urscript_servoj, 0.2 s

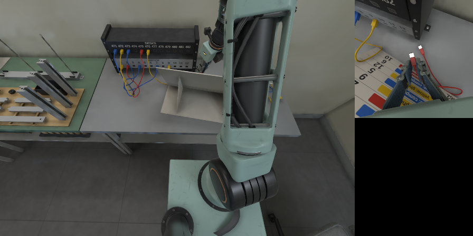R joints -18 31 -26 106 39 39 -70, 569 27 874, 23 17 -96, 60 -80 1, 13. Torso joints 287. Base. Camera -15 137 1405, 49 1 -87, 3 -100 0
servoj([-0.3137, 0.5352, -0.4521, 1.8527, 0.6848, 0.6797, -1.2224])
rq_move(231)
set_torso([0.287])
set_base([0.000, 0.000, 0.0000])

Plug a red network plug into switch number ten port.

servoj([-0.5058, 0.5340, -0.5625, 1.8557, 0.6175, 0.6691, -0.8520])
rq_move(255)
set_base([0.000, 0.000, 0.0001])
